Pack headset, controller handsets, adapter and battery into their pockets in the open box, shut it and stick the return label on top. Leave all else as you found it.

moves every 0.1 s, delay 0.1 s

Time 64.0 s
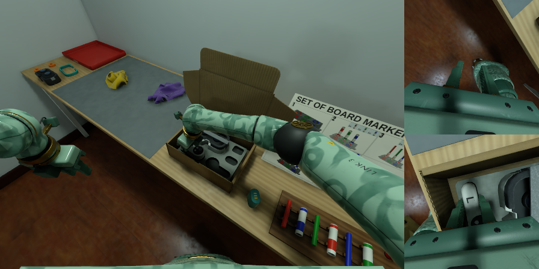C550 R485645352481597514556499583031e552571303 L411612308500599514600500500035e364544247 E500550

R500505500
R500505500501500500500
R501505499
R501504499
R501505500
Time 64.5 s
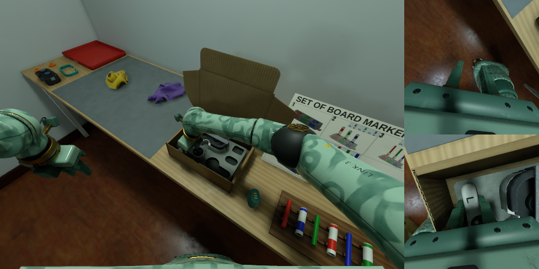C550 R485648352481597515556498583031e551572302 L411612308500599514600500500035e364544247 E500550

R500505500
R500504499
R500502499
hold
hold
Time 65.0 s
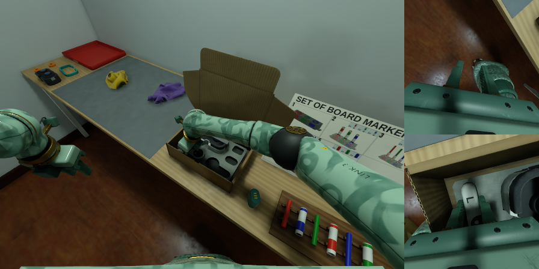C550 R485650352481597515556498583031e550573302 L411612308500599514600500500035e364544247 E500550

R500499500
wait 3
R500500500500500500511 L511499503
R500498500 L522500507
R501489499 L534500512
R501478500 L542500515
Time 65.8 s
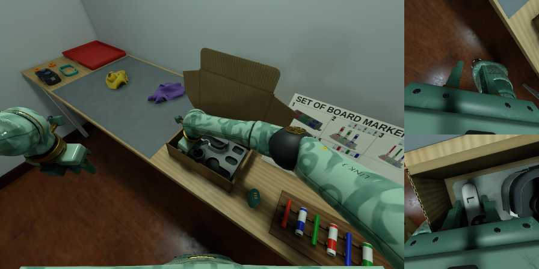C550 R485649352481597515557499582042e550573302 L416612309500599514600500500035e365546251 E500550

R500465500 L546499515
R500455499 L545500514
R504456498500500500503 L536500512
R509463495499500501505 L526499509
R520471489e532483505 L514499504
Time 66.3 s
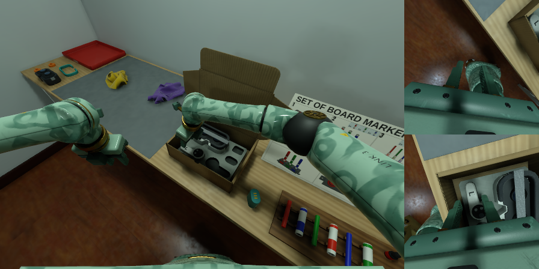C550 R486631352480597516556498583044e557565306 L438613317500599514600500500035e375553273 E500550

R532477484500501501500e543483503
R540482480e551489497
R544487478500501501505e552493492
R545491478500501501500
R546492478500501501500
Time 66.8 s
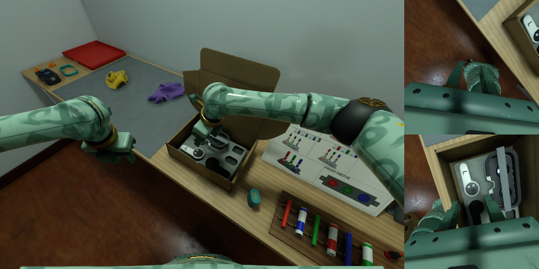C550 R503619343479596517558499582052e581558306 L441613318500599514600500500035e378553276 E500550

R546493478499501501500
R546493477499501501504
R546494477500501501500
R547494477500502501500
R546495477
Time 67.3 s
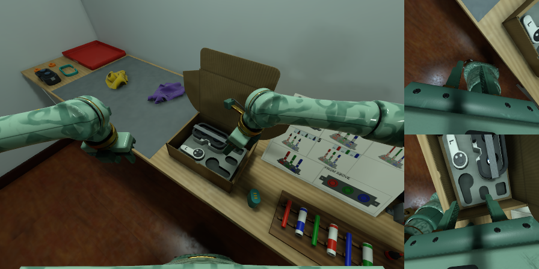C550 R528615331477596518559499581056e607555294 L441613318500599514600500500035e378553276 E500550

R544495478500501501503
R536496482
R526497487
R513499493 L500500500
R504500498
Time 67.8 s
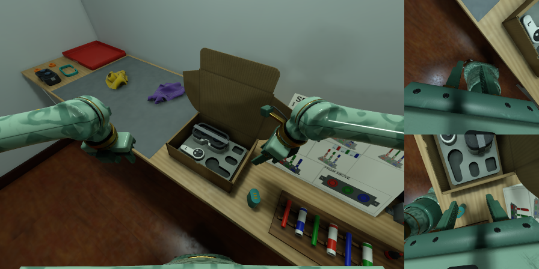C550 R548612321475595519561499579059e625551277 L441613318500599514600500500035e377553276 E500550

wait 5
L500500500
hold
hold
hold
B498498501
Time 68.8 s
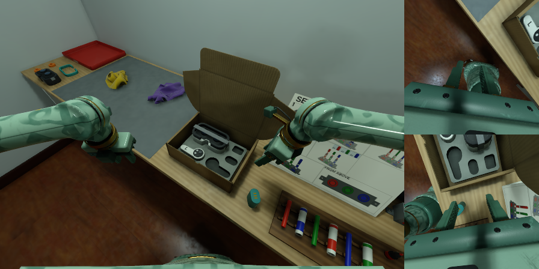C550 R549612321476595519561500579059e625551276 L441613318500599514600500500035e378553276 E500550

B495494503
L501499499 B492489506
B488484509
B485480511
R501499499 B482476513
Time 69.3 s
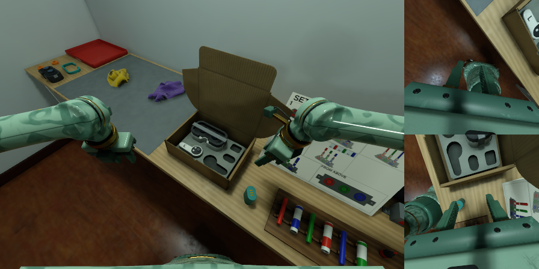C550 R549612321476595519561500579059e625551276 L442613318500599514600500500035e377553278 E500550

B479473515
B476469517
B475466518
B473464519
B471461521
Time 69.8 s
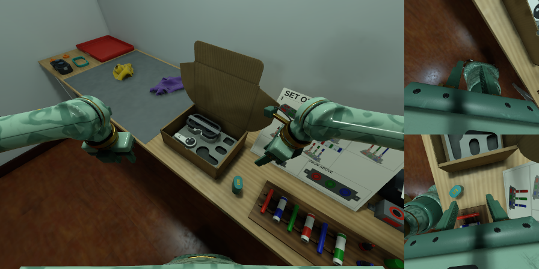C550 R549612321476595519561500579059e624551277 L442613319500599514600500500035e376553279 E500550

B470459522
B470459522
B469459522
B469458523
B470459522
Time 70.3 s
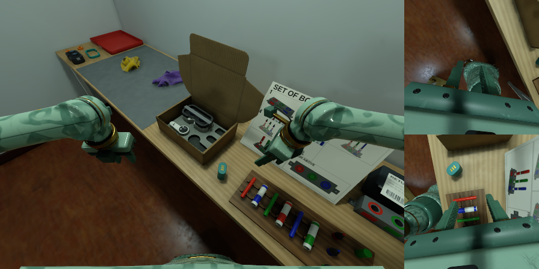C550 R549612321476595519561500579059e624551277 L441613318500599514600500500035e376553279 E500550

B470460521
B471462521
B473464520
B474466518
B477470516
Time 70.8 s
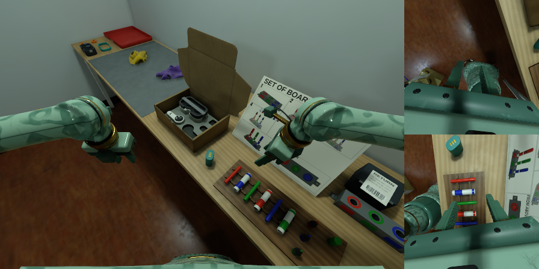C550 R549612321476595519561500579059e624551277 L441613319500599514600500500035e376553279 E500550

B479473515
B482476513
B485480511
B489485508
B492490506
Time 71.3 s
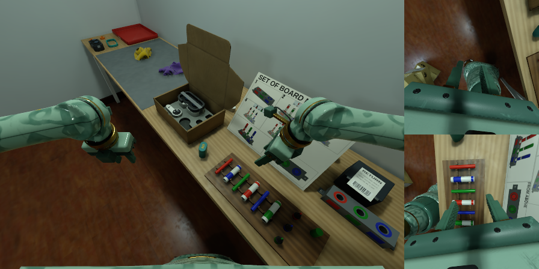C550 R549612321476595519561500579059e624551276 L441613319500599514600500500035e377553278 E500550

B495494503
hold
hold
hold
R510491500501499499500
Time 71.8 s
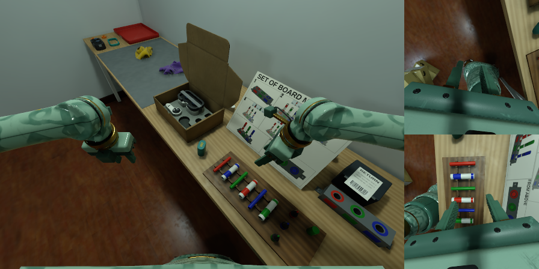C550 R549612321476595519561500579059e625551276 L441613318500599514600500500035e378553276 E500550

R523482501
R535475502502499498500
R542472502503498497500
R546470502503497497500
R548471502502497497500
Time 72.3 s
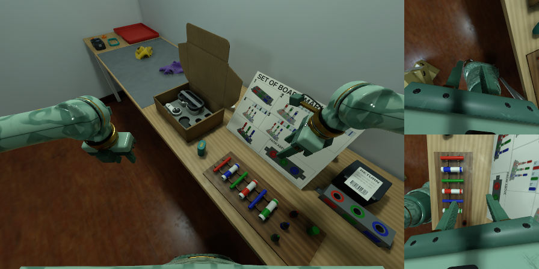C550 R565601322478595522558494581059e632545266 L441613318500599514600500500035e378553276 E500550

R549473502502498497500
R550476503501498497500
R551479504501498497500
R552481504501498497500
R554484504501498497500
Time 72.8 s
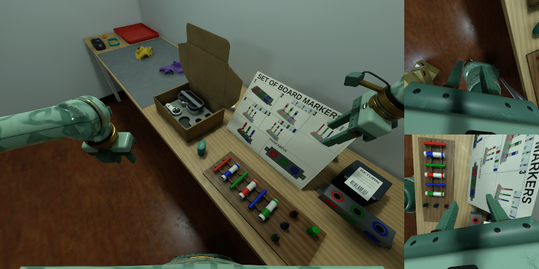C550 R593588324482595524554489583059e638540249 L441613318500599514600500500035e378553276 E500550

R554487504501498497500
R554492506
R554498508500499498500
R553506509
R551514511
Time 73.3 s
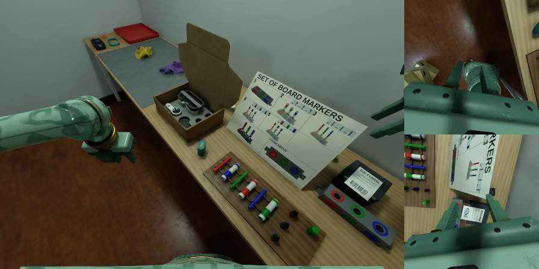C550 R622583327485596524551487585059e639539242 L441613318500599514600500500035e378553276 E500550

R546524514499501501500
R539533516498502501500
R529541517498502501500
R520547518498503502500e492510530
R512550519498504503500
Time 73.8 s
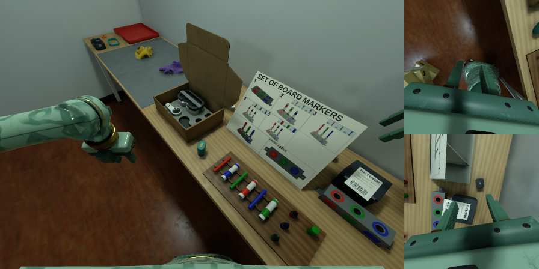C550 R643600335481596521553491585059e637542251 L441613318500599514600500500035e378553276 E500550

R506550520498504503500
R499552520498504503500
R495550520498505503500
R494541517498504502500
R493531512499503501500
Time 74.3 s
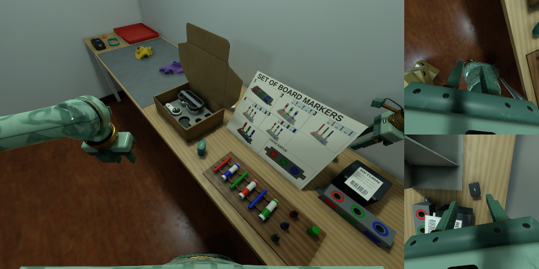C550 R644626346476595519559499581059e628553271 L441613318500599514600500500035e378553276 E500550

R495517506
R498506502
hold
hold
hold
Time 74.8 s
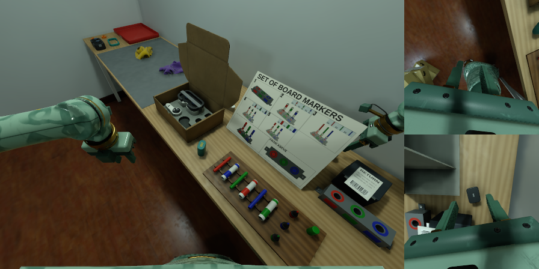C550 R643632348476595519561500579059e622558278 L441613318500599514600500500035e378553276 E500550

hold
R501499499500501500500 B500500501
R503500495 B500499504
R505500491500501500500 B501498507
R508499487500502500500 B501498511
R510500484500503500500 B501497514
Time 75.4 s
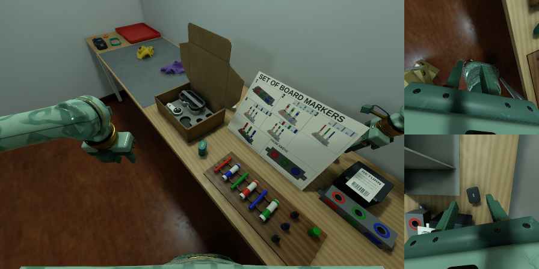C550 R644632346476595519562500579059e624558276 L442613318500599514600500500035e378553276 E500550

R511500481500504500500 B502496517
R512499478500504500500 B502496519
R513499477500504501500 B502496521
R513499475500504501500 B502496521
R512499475500504500500 B502496521
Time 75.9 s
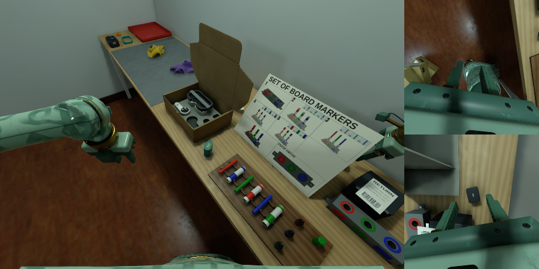C550 R650632336477595521567500574059e631555264 L441613318500599514600500500035e378553276 E500550

R511500476500504500500 B502496520
R511500478500504500500 B502496519
R510499480500503500500 B502497517
R507499483500502500500 B502497515
R505499487500502500500 B501498511
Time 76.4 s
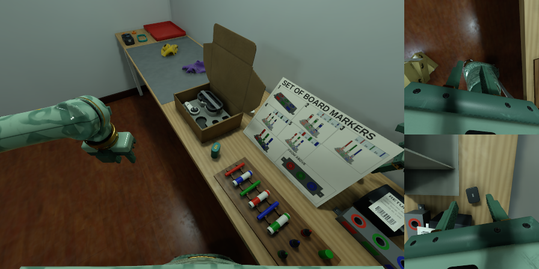C550 R656632324479595523572500569059e636552253 L441613318500599514600500500035e378553276 E500550

R504500491 B501499508
R502500495
hold
hold
hold
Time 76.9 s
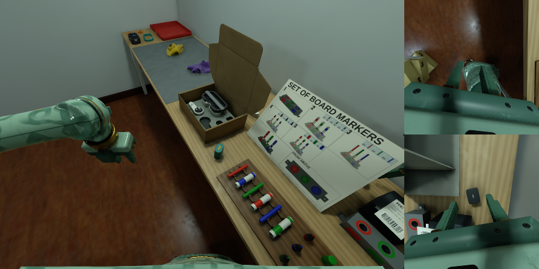C550 R658632320479595523574500568059e637550249 L441613318500599514600500500035e378553276 E500550

R498511502
R496522505
R497530505
R499531502
R499529500
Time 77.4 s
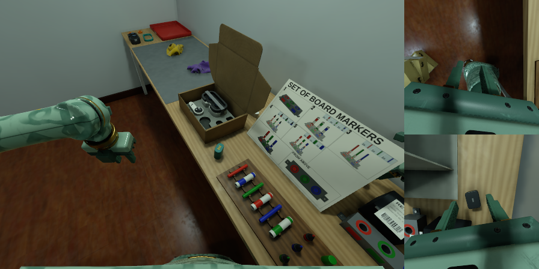C550 R657640321479595523574500568059e635555254 L441613318500599514600500500035e378553276 E500550

R499524500
R500514500
hold
hold
R500499499500501500460
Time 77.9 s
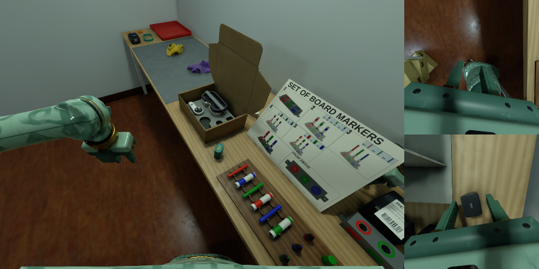C550 R657651322479595523574500568059e632562258 L441613318500599514600500500035e378553276 E500550

R500499499500501500460
R500500500500500500460
R500500500500500500467
hold
hold
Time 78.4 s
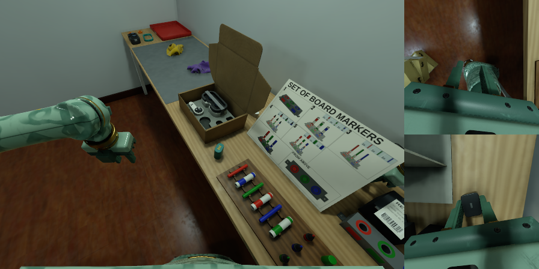C550 R657651322479595523574500567034e632562258 L441613318500599514600500500035e378553276 E500550

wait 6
R500488500
R500474500
R500461500
R499455499
R499458491500498501500
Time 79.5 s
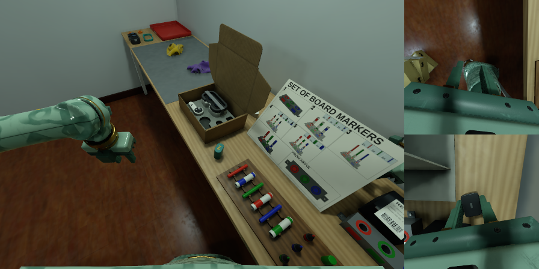C550 R657641322480595523574500567033e635556254 L441613318500599514600500500035e378553276 E500550

R498464480500495501500
R495467469500493501500
R492468461500491501500
R487469457501489501500
R483471457500488500500e499472456
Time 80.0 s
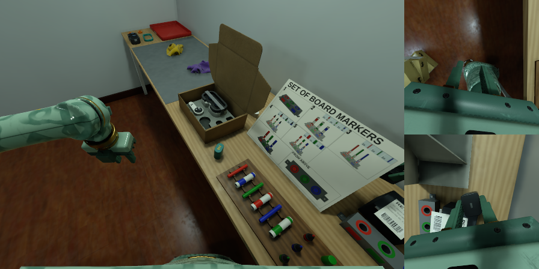C550 R655621309478595521567499574033e640541237 L441613318500599514600500500035e378553276 E500550

R476473459499486500500
R470476462499484500500
R463479467499483500500
R457483475499482500500
R451489485498481500500
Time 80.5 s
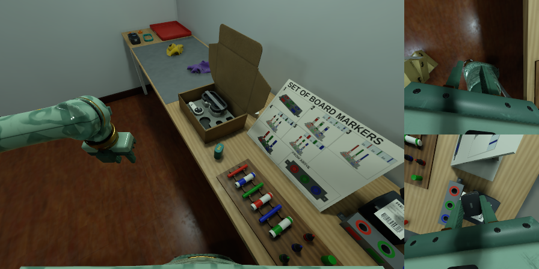C550 R641607288475596515546498589034e637527216 L441613318500599514600500500035e378553276 E500550

R448495495498480499500
R447500504498481499500
R448503511499482500500
R450505517499483501500
R452508522499484501500
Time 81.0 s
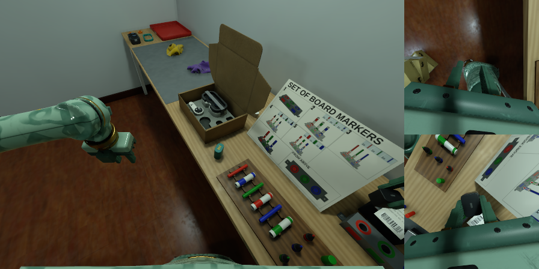C550 R614605287474597503512500599033e638527218 L441613318500599514600500500035e378553276 E500550

R454510525499484500500
R455510527500484501500
R457510528500485501500
R457511530500485501500
R459512531501486502500e485531551
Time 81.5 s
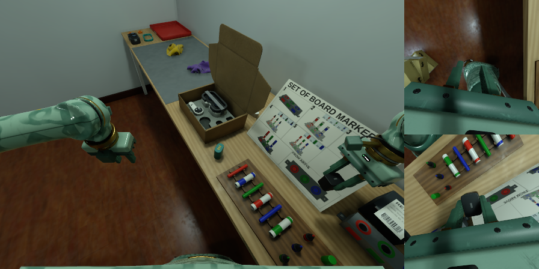C550 R589610300474596493482502598033e639544242 L441613318500599514600500500035e378553276 E500550

R460512531501486502500
R461511532501486502500
R462511530500486502500
R468510525500489501500
R478507518501493501500
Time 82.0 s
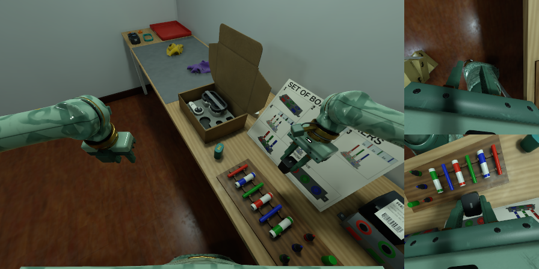C550 R568617317473595485456501590033e628559269 L441612318500599514600500500035e378553276 E500550

R489504509501496501500
hold
hold
hold
hold
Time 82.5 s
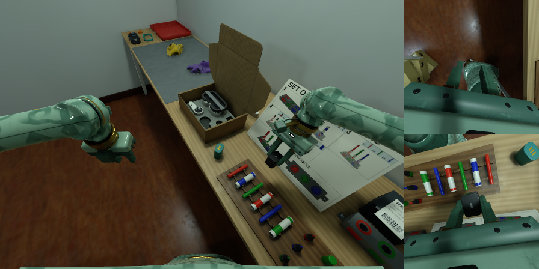C550 R562619322473595484449500586033e623562276 L441612318500599514600500500035e378553276 E500550

hold
hold
R501499499
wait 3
B501501499
B502504497
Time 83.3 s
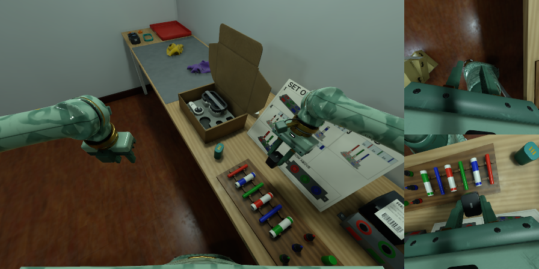C550 R562619322473595484450500586033e623562275 L441612318500599514600500500035e378553276 E500550

B504507493
B507511488
B509516484
B511520480
B514524476
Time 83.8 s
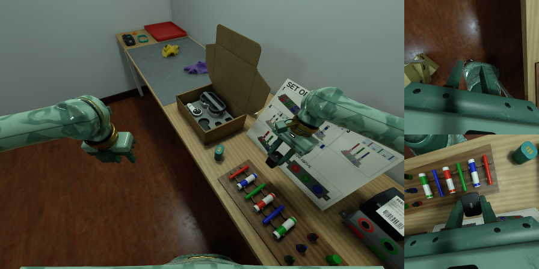C550 R562619322473595484450500586033e623562276 L441612318500599514600500500035e378553275 E500550

B516527473
B518530469
B520533466
B522536463
B524539460
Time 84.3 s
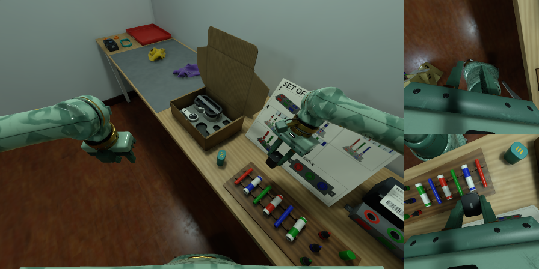C550 R562619322473595484450500586033e624562276 L441612318500599514600500500035e379553274 E500550

B525542458
B527544456
B528546453
B530548450
B530549449
